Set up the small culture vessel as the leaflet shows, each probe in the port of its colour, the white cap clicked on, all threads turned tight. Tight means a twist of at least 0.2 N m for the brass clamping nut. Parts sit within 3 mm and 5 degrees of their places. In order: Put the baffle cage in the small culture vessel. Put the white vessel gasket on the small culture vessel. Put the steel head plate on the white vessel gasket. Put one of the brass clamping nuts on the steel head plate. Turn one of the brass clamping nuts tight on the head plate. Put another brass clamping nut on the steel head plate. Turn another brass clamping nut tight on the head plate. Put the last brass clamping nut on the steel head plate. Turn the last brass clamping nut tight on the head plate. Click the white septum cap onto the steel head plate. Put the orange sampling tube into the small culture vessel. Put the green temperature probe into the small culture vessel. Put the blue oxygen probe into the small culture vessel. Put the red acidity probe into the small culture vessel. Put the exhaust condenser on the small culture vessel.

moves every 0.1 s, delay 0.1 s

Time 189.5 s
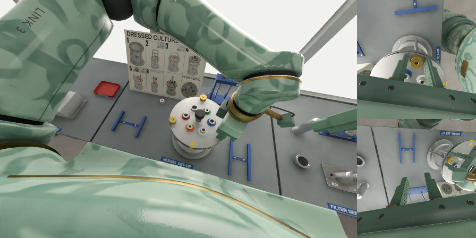C562 R571558272477597506403477499034e631518215 L532589282500600500452500412034e469514314 E515562

L500499500500446500500e499511503
L499500500500446501500
L499500500500446501500
L500500500501446500500
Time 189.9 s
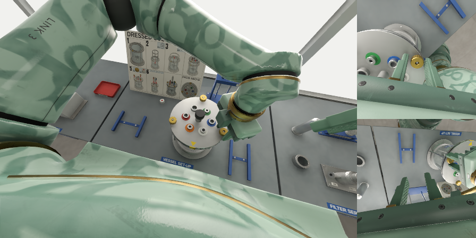C562 R571558272477597506403477499034e631518215 L532589282500600500542500409034e469519316 E515562

L500500500501447500500
L499500499500447500500
L499500499500446500500
L500500500500446501500
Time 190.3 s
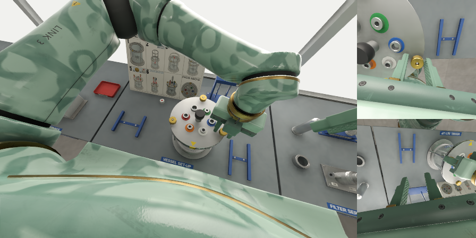C562 R571558272477597506403477499034e631518215 L532589282500600500595500470034e468524317 E515562

L500499500500446501500e500515502
L500500499501446500500
L499500499501446500500
L499500500500447501500
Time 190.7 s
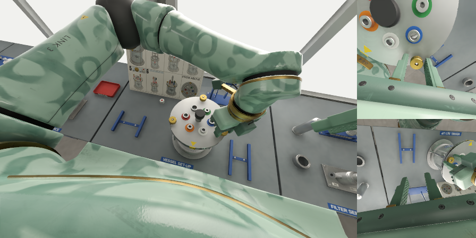C562 R571557272477597506403477499034e631518215 L532589282500600500591500541034e468528317 E515562

L500500500500447501500
L500500499500450500500
L500500499500469500500
hold
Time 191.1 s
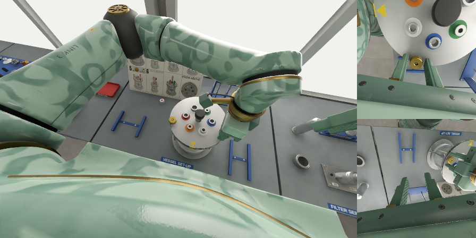C562 R571557272477597506403477499034e631518215 L532589282500600500538500593034e468534318 E515562

L500499500501499500500
L500499500501500500466
L499500500500500500500
L500500500
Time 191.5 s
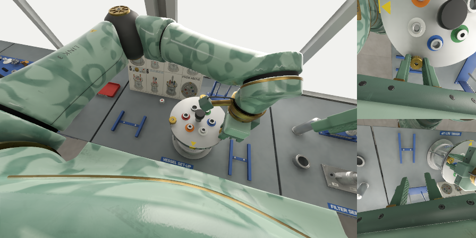C562 R571557272477597506403477499034e631518216 L532589282500600500534500594024e468535318 E515562

hold
L500500500500504500500
L500500500500523500500
L500500500499544500500
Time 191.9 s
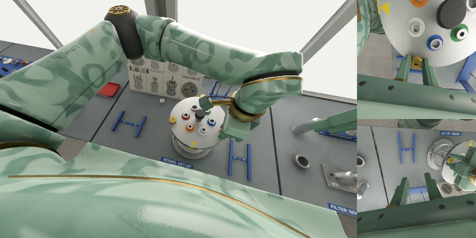C562 R571557272477597506403477499034e631518215 L532589282500600500541500591024e468534318 E515562

L500500500499553500500
L499500500500554500500
L499500500500554499500
L499499500500553500500
